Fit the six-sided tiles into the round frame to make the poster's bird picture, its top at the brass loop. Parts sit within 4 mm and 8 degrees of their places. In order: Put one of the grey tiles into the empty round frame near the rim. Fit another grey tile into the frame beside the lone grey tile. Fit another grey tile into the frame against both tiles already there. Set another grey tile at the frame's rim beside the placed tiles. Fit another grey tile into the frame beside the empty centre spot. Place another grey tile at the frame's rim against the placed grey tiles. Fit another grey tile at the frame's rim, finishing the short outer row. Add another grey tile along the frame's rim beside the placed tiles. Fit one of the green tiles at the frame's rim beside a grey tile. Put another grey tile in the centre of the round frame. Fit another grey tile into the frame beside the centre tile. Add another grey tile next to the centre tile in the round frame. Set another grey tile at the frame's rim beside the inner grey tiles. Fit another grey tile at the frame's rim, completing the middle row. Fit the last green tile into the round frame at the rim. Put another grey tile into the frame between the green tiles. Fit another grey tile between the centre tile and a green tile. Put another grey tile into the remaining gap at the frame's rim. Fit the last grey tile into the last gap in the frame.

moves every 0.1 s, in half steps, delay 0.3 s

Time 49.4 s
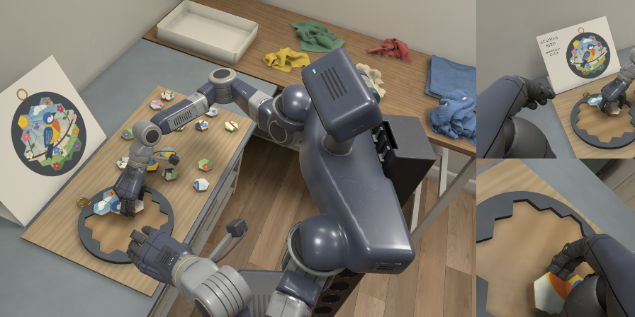C547 R451767443500600500466500406044t514514624i524574625m506573625r490542557l478541552e511707523 L485680359501587550590521461096t515512623i521394624m504394625r487393622l472396602e529712297

hold
hold
R501498502
hold
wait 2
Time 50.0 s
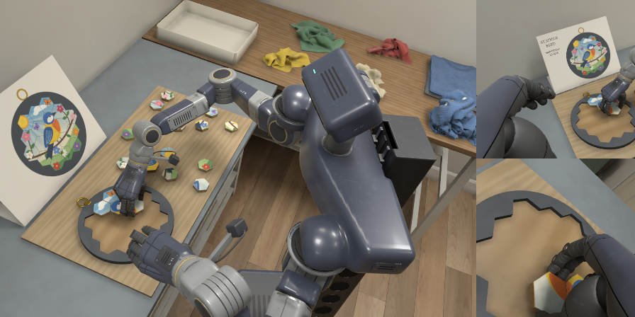C547 R451767443500600500466500406044t515514624i524574625m506573625r490542557l478541552e511707523 L485680359501587550590521461096t515512623i521394624m504394625r487393622l472396602e529712297

Rt501504500i500498500m500498500
R501498502t499500500i500499500m500499500
R501496502t500499500i500502500m500502500
R501494502t500497500i500503500m500503500
R503484500t500496500i500504500m500504500
R502472503t500493500i500510500m500510500r500500502l500500502
R503466515500506500500t500486500i500517500m500517500l500499504
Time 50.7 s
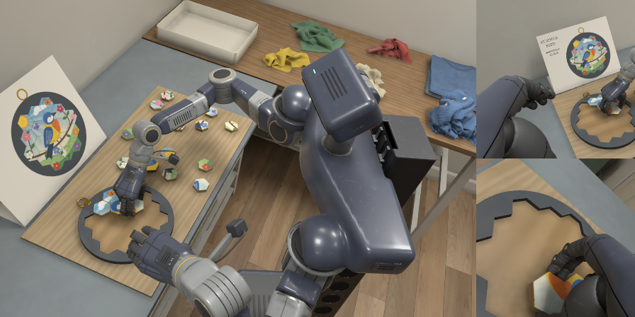C547 R451767443500600500466500406047t515513625i524575626m506575626r490542557l478541552e511707524 L485680359501587550590521461096t515512623i521394624m504394625r487393622l472396602e529712297

R505468534500514500500i500516500m500516500r500498506e521476522
R506476562500526500500t500493500l500500503e544474537
R508484589500538500500r500500503l500500502e566480546
R508492610500546500500r500500502e579482547
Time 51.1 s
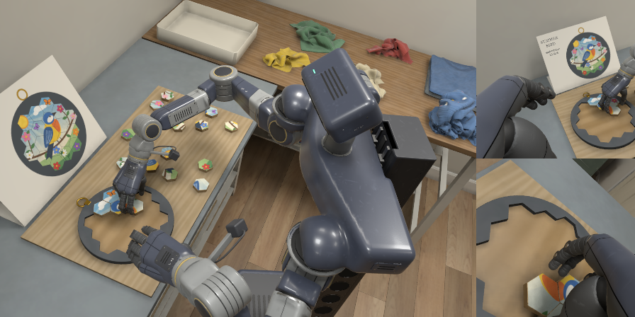C547 R451761445500600500463500407071t515502625i524589626m506589626r490542559l478540555e513703526 L485681359501587550590521461096t515512623i521394624m504394625r487393622l472396602e529712297

R510498619500550500500r500500502l501500501
R510498622500552500500l501500501
R508498620502552499500r500500502e579486527
R508500620502552499500e569478519
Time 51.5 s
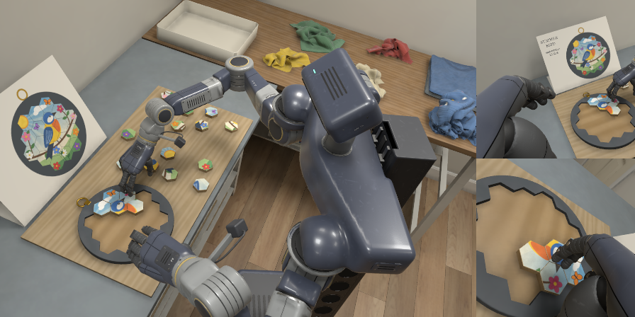C547 R452758466500600500437500422082t515498625i524595626m506595626r490541564l478540558e530699536 L485680359501587550590521461096t515512623i521394624m504394625r487393622l472396602e529712297

R508500620500552500500l500499501e565478515
R508498623501550502500
R509498625503550500500
R510500622502552499500e540486503
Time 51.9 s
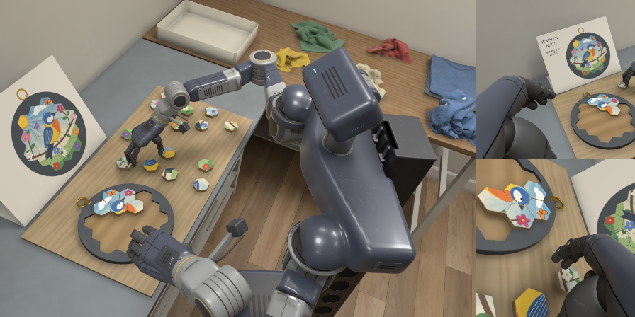C547 R454758493501600500412500453082t515498625i524595626m506595626r490541566l479540559e547695541 L485681359501587550590521461096t515512623i521394624m504394625r487393622l472396602e529712297

R508500620500552500500e531482502
R508498620500552500500e520488500
R510498622502552499500e517494500
R510498622503552500500e510494500
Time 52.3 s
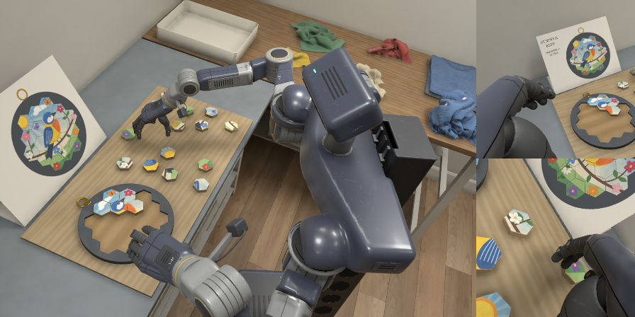C547 R455758520500600500400500491082t515498625i524595626m506595626r490541566l478539559e557693542 L485680359501587550590521461096t515512623i521394624m504394625r487393622l472396602e529712297

R508500620501552502500e500496500
R508502620500552500500e493496500
R508502620502550499500e480496500
R508508610502546499500e477504499
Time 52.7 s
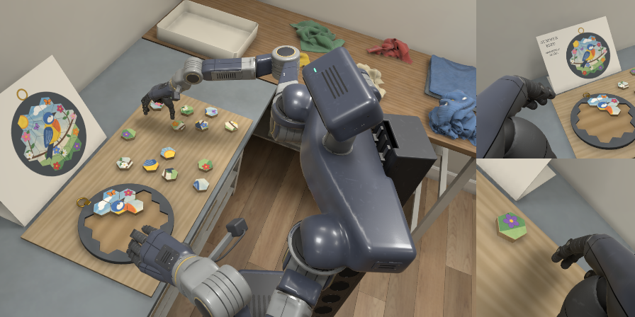C547 R457759547500600500405500530082t515498625i524595626m506595626r490541566l478539559e559692542 L485681359501587550590521461096t515512623i521394624m504394625r487393622l472396602e529712297

R508514596501542502500e470506500
R506520572501532502500
R503516548503520500500
R503512520502510499500
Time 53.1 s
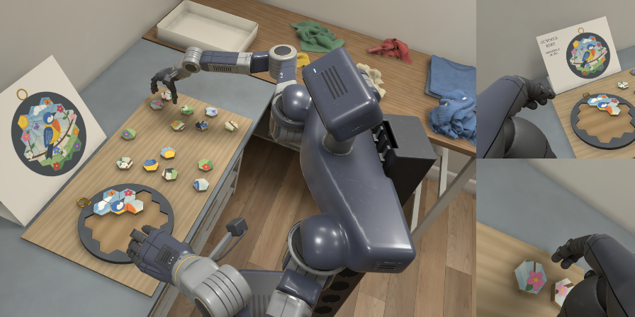C547 R459760572500600499422501563082t515498625i524595626m506595626r490541566l478539559e555692542 L485681359501587550590521461096t515512623i521394624m504394625r487393622l472396602e529712297

R502502506
R502498499
hold
hold
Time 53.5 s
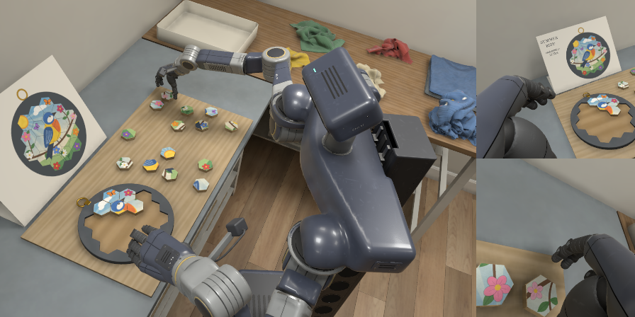C547 R459763581500600500431501573082t515498625i524595626m506595626r490541566l478539559e552694542 L485680359501587550590521461096t515512623i521394624m504394625r487393622l472396602e529712297

hold
hold
R500498497
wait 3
R503512498t500507500i500493500m500492500
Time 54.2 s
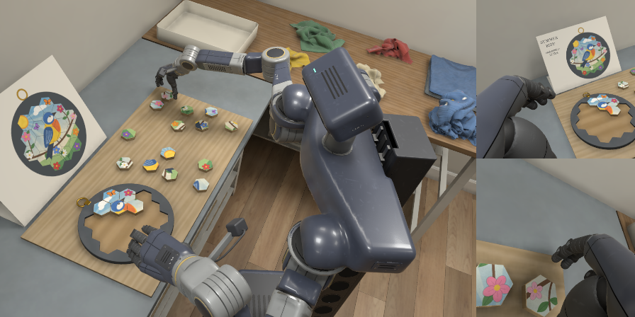C547 R459763581500600500431500573082t515498625i524595626m506595626r490541566l478539559e551694542 L485680359501587550590521461096t515512623i521394624m504394625r487393622l472396602e529712297

R503524498t500510500i500490500m500489500
R502526499t500510500i500490500m500488500
R502520499t500509500i500490500m500488500
R502512499t500509500i500489500m500488500
R502506499t500509500i500489500m500494500
